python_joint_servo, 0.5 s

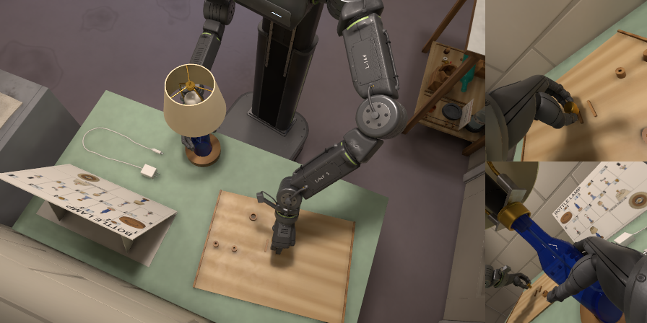R joints -13 2 -13 89 114 -28 -32, 432 3 131, 24 97 -5, 97 -24 3, 76, tips 12 -5 104, 18 84 106, 3 83 105, -11 84 102, -24 83 89. L joints 75 48 -121 77 34 -40 101, 569 371 82, 0 0 -100, -88 -47 0, 17, tips 12 -23 105, 20 -53 106, 6 -51 105, -9 -35 47, -18 -35 43. Torso joints 833. Base. Camera 789 371 1126, -33 -20 -92, -56 83 2
right.servo_j([-0.229, 0.027, -0.234, 1.547, 1.991, -0.492, -0.566])
right.gripper.move(0.076)
right.move_thumb(0.012, -0.005, 0.104)
right.move_index(0.018, 0.084, 0.106)
right.move_middle(0.003, 0.083, 0.105)
right.move_ring(-0.011, 0.084, 0.102)
right.move_little(-0.024, 0.083, 0.089)
left.servo_j([1.303, 0.846, -2.107, 1.343, 0.593, -0.696, 1.762])
left.gripper.move(0.017)
left.move_thumb(0.012, -0.023, 0.105)
left.move_index(0.020, -0.053, 0.106)
left.move_middle(0.006, -0.051, 0.105)
left.move_ring(-0.009, -0.035, 0.047)
left.move_little(-0.018, -0.035, 0.043)
torso.move(0.833)
base.move(0.000, 0.000, 0.000)

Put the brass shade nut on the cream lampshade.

right.servo_j([-0.169, -0.068, -0.123, 1.284, 2.080, -0.660, -0.792])
right.gripper.move(0.077)
right.move_thumb(0.012, -0.006, 0.105)
right.move_little(-0.024, 0.084, 0.088)
left.servo_j([1.311, 0.856, -2.103, 1.359, 0.598, -0.706, 1.752])
left.gripper.move(0.002)
left.move_thumb(0.014, -0.036, 0.101)
left.move_index(0.019, -0.044, 0.103)
left.move_middle(0.006, -0.047, 0.103)
left.move_ring(-0.009, -0.035, 0.048)
torso.move(0.884)
